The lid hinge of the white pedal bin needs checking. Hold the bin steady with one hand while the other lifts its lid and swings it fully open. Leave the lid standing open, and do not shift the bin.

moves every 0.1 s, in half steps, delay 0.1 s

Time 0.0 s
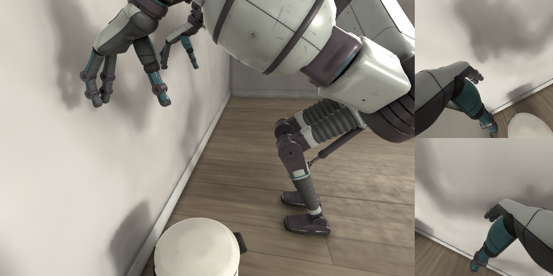C525 R471527496500600500402500522119t521486652i530630654m506630655e519479605 L461527362500600499597500477119t521513652i530370654m506370654e583526337

hold
R500504500 L500504500
R500516500e496510501 L500516500e504506494
R500532500e493524503 L500532500e505516491
R500548500e490540502 L500546500e505530491
R498554501499500498500e490546502 L498554501e505538496
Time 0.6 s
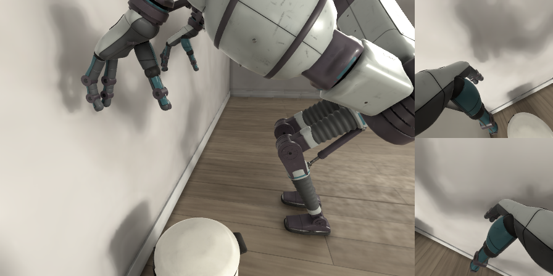C525 R472530496500600500402500522119t521486652i530630654m506630655e518482605 L461530362500600499597500477119t521513652i530370654m506370654e584528337

R500560500e490552502 L500560500499500498500e506542498
R500554500e490550502 L500556500e504542499
R499548498e487548501 L499548498e502540499
R498544501e487546501 L499544498e504540499
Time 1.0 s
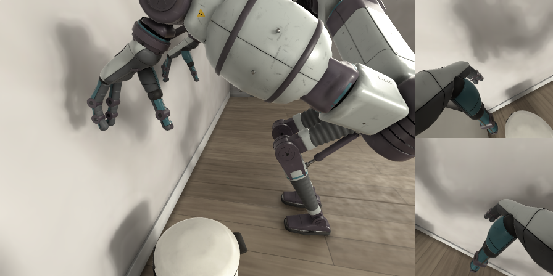C525 R472542496501600500402501522119t521486652i530630654m506630655e516491606 L461541362501600499597499477119t521513652i530370654m506370654e585536336

R500542500e487546501 L500540500e502540499
R500542500e487544501 L500540500e502540499
R500538500e486542501 L500538500e500540500
R500540500e486544501 L500542500e502542499
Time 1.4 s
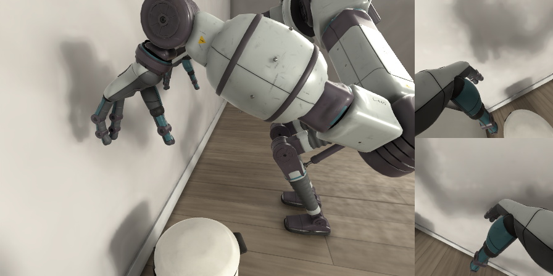C525 R471550496500600500402501522119t521486652i530630654m506630655e514501606 L460550362501600499597499477119t521513652i530370654m506370654e585544336

R500538500e485544500 L500540500e499542498
R500542500e483546500 L500540500e502542499
R500540500e483544500 L500540500501500502500e502542499
R500534500e483542500 L500536500e499542498
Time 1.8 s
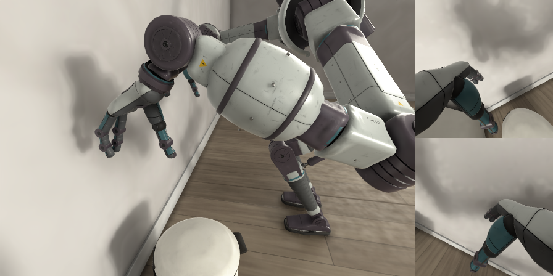C525 R471558496500600500402500522119t521486652i530630654m506630655e511510606 L461558362501600499597499477119t521513652i530370654m506370654e585552336

R500522500501500502500e482532499 L502524499e497536497
R500508500e488514496
Re495500498
L500498500
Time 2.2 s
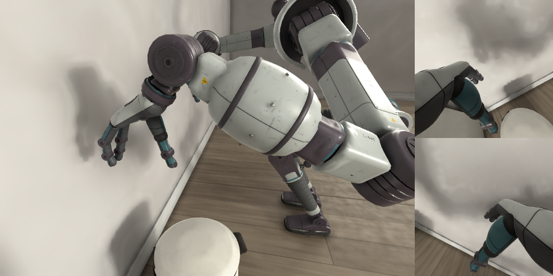C525 R471563496500600500402500522119t521486652i530630654m506630655e508516606 L461563362500600499597500477119t521513652i530370654m506370654e585559335

L500502500
hold
hold
R510514481499498498500e489478489 L518512497502500506500t500497501i500503501m500503500
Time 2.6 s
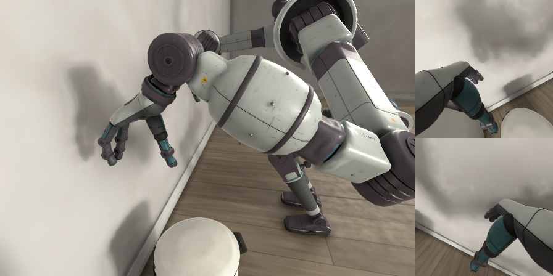C525 R471563496500600500402500522119t521486652i530630654m506630655e508515606 L461563362500600499597500477119t521513652i530370654m506370654e585559335

R519532460497494497500e481478475 L537526496505502513500t500494501i500506501m500507500
R530552434494490496500 L559544491508504520500t500491501i500509501m500510500
R533568422491488493500 L572550491510506524500t500490500i500510500m500510500
R534576413488486492500 L582554489510506526500t500490500i500510500m500510500
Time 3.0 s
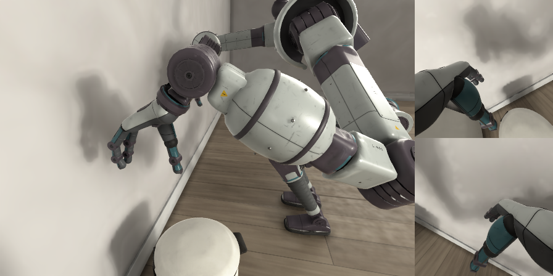C525 R475568489501600498402501518119t521486652i530630654m506630655e505514602 L467567361492600502597508476109t522507653i530378655m506377654e595568342

R530576413486486493500 L585552487513508527500t500490500i500510500m500510500
R527574412484486493500 L585550487513508527500t500490500i500510500m500511500
R521576412483488494500 L585548487513506527500t500495500i500509500m500505500
R514578411480488493500 L585550487510506526500t500495500i500503500m500505500e588552613
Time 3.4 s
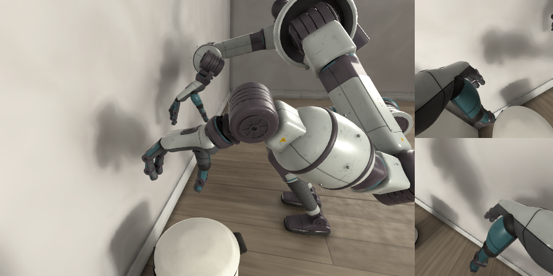C525 R481583472507599490401508508119t521486652i530630654m506630655e502526591 L482577359474596511592528472083t522494653i530391655m506390654e618583361

R509580410476488494500 L585550487510506526500t500496500i500503500m500504500e576544614
R505580410474488495500 L584550488512508525500t500496500m500504500e563538608
R499578412474488495500 L584550488512508525500t500494500i500505500
R493580412473488496500 L584552488512508525500t500499500i500501500
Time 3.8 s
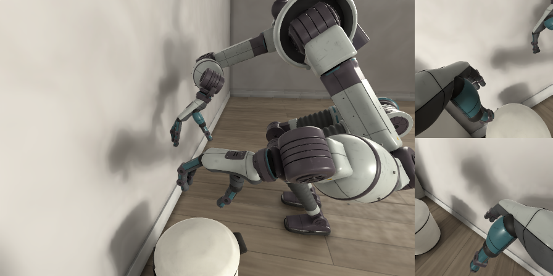C525 R484599453513597477401513498119t521486652i530630654m506630655e503540582 L499586357457588519583547471072t522489653i530396655m506396654e634592384

R487582413470488495500 L584552488512508525500i500499500
R481582415466488496500 L582552489513508527500
R476582417464490497500 L580554490513508527500
R472584419463490500500e544586470 L578556490512508525500
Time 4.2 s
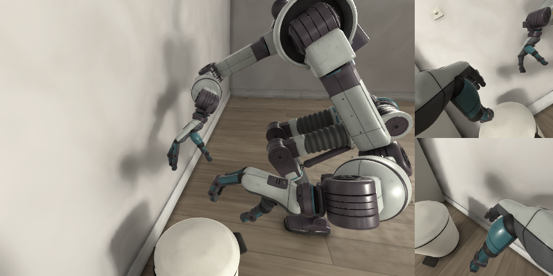C525 R482614434520590461402516487119t521486652i530630654m506630655e507554575 L515595355442577528571564472070t522487653i530397655m506396654e641597403

R468584420463490500500e547586462 L576558491512508525500
R465586423461490498500 L574562492512508525500
R465588423459488499500 L571568493510508526500
R469590428457490500500 L561574495510508526500
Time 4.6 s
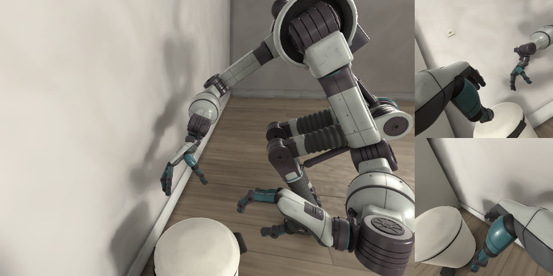C525 R477630417526578443404514475119t521486652i530630654m506630655e514569567 L530606353430562536557578475070t522487653i530397655m506397654e642600415

R474588431458490502500 L549580500512510525500
R483580442462492502500 L532578504511510522500
R492568454468494502500 L514570507509508518500
R498552468475496501500 L497554510506506515500
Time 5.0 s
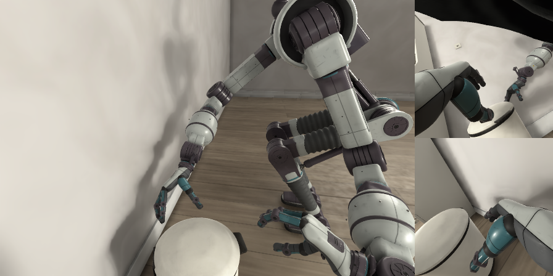C525 R472646402532560427407506464119t521486652i530630654m506630655e517576554 L541620353422546544540589479070t522487653i530397655m506397654e637604419

R500538478481498501500 L490538508504506511500
R500520489 L493520503
R500508496496500501500 L496508501
hold
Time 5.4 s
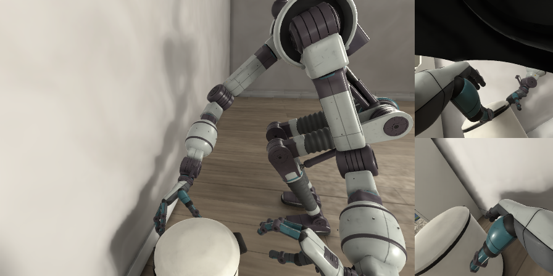C525 R473654396534550420408501461119t521486652i530630654m506630655e518578544 L540628355420537548531593481070t522487653i530397655m506397654e631606418

hold
hold
Rt500499500i500502499
Rt500491496i500511495m500506497
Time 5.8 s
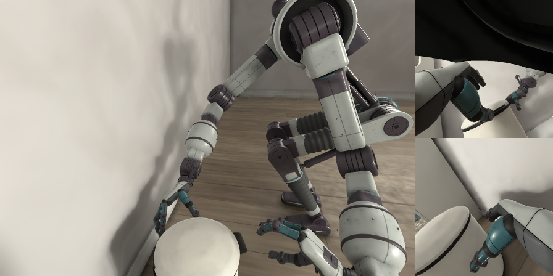C525 R472654396533550420408500461119t521486652i530630654m506630655e518578544 L540628355421538548532593480070t522487653i530397655m506397654e631606418

Rt498482491i500519489m500511493
Rt500475484i500523483m500522485
Rt502478483i500519483m500521483
Rt498487488m500513488
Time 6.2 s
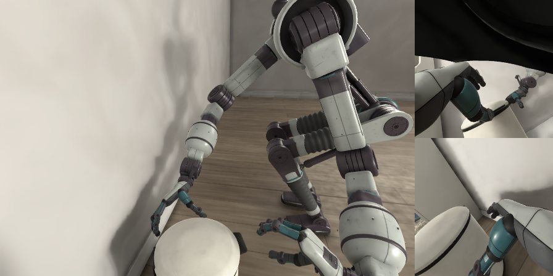C525 R472654396533550420408500461119t521465640i530651640m506648643e518578544 L540628355421538548532593480070t522487653i530397655m506397654e631606418

Rt500494493i500506493m500509491
Rt500499497
Ri500501499
Rt500500499
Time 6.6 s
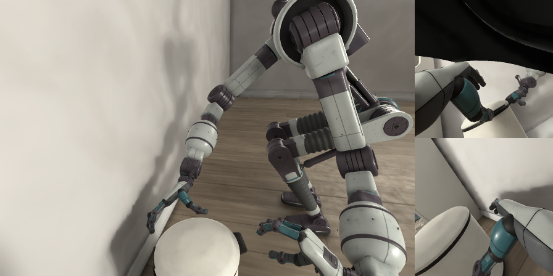C525 R472654396533550420408500461119t521456630i530660630m506660632e518578544 L540628355421538548532593480070t522487653i530397655m506397654e631606418

R504502490 L497502503
R511506474 L490508508
R522512457 L482514514
R527514448 L476518516
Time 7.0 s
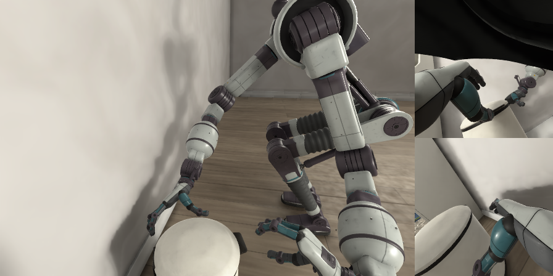C525 R474655393533550420408500461119t521456630i530660630m506660631e519579543 L539629356421538548532593480070t522487653i530397655m506397654e631606418

R527514448 L479518517
R523510454 L483516516
R517506461 L486512512
R512502471 L487510510
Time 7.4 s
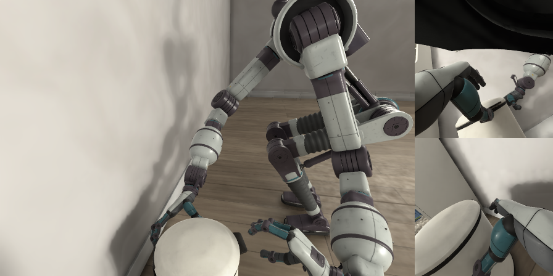C525 R479657384534550420408500461119t521456630i530660630m506660631e523583534 L534632359421538548532593480070t522487653i530397655m506397654e628608420

R508500482 L491506506
R503500492
hold
R500500500
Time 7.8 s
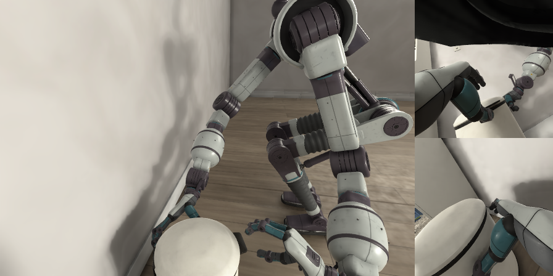C525 R480657380533550420408500461119t521456630i530660630m506660631e525584530 L533633360421538548532593480070t522487653i530397655m506397654e627608420

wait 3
Rt500504503i500496504m500497504 L490504506
Rt500506504i500495505m500495505 L477508513
Rt500505504i500495505m500495505 L468510517
Rt500504506i500494505m500495505 L468508517
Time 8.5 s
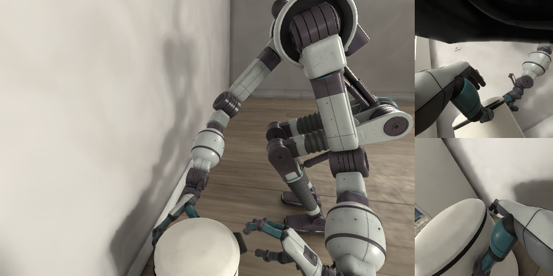C525 R480657380533550420408500462119t521459632i530657634m506658634e525584530 L531634361421538548532593480070t522487653i530397655m506397654e626609421

Rt500503505i500494505m500495505 L471504518
Rt500504504i500495504m500495504 L471502518
Rt500504503i500495504m500494504 L475502514
Ri500495504m500495504 L479500513
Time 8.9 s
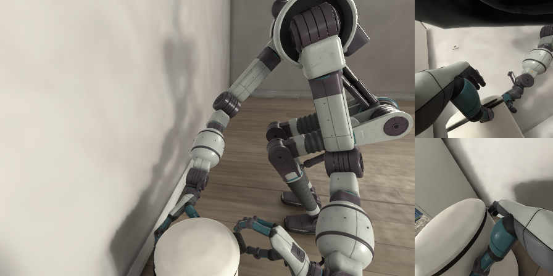C525 R480657380533550420408500461119t521464639i530650640m506651640e525584530 L525635364421538548532593480070t522487653i530397655m506397654e624610423

Rt500503502i500496504m500495504 L485498510
Ri501500500m500495504 L487496510
Rt500502501i500501499m500495504 L490494506
Rt500503501m500495504 L493490503e514496497
